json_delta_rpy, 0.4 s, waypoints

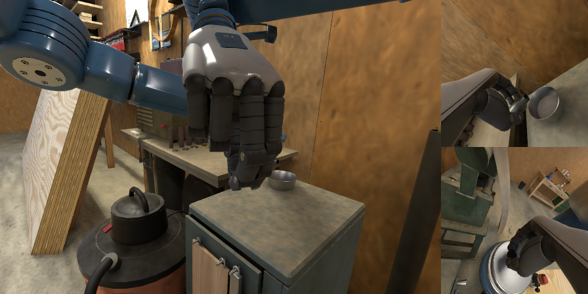R 342 -208 233, -1 0 -100, -94 -35 0, 16, tips 21 44 177, 33 82 178, 8 81 178, -15 61 79, -31 59 72. L 848 -322 90, 39 -5 -92, -76 54 -35, 31, tips 21 -41 177, 34 -94 179, 8 -92 177, -15 -61 80, -31 -59 72. Camera 53 -195 345, 96 5 -26, 6 -100 3

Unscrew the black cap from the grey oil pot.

{"right": {"position": {"x": 0.0, "y": 0.0, "z": 0.1}, "grip": 0.01, "thumb": {"thumb_x": 2.1, "thumb_y": 23.2, "thumb_z": -7.0}, "index": {"index_x": -2.7, "index_y": -13.5, "index_z": -5.0}, "middle": {"middle_x": -0.4, "middle_y": -10.5, "middle_z": -4.6}, "ring": {"ring_x": -0.4, "ring_y": 0.5, "ring_z": -0.7}, "little": {"little_x": 0.7, "little_y": -0.1, "little_z": 0.1}}, "left": {"position": {"x": -1.3, "y": -1.2, "z": -0.7}, "rotation": {"roll": 6.2, "pitch": -4.5, "yaw": -0.2}, "grip": 0.12, "thumb": {"thumb_x": 3.7, "thumb_y": -33.5, "thumb_z": -10.9}, "index": {"index_x": -2.6, "index_y": 18.2, "index_z": -5.1}, "middle": {"middle_x": -0.4, "middle_y": 13.1, "middle_z": -5.0}, "ring": {"ring_x": -0.3, "ring_y": -0.5, "ring_z": -0.4}, "little": {"little_x": 0.6, "little_y": 0.1, "little_z": 0.0}}}
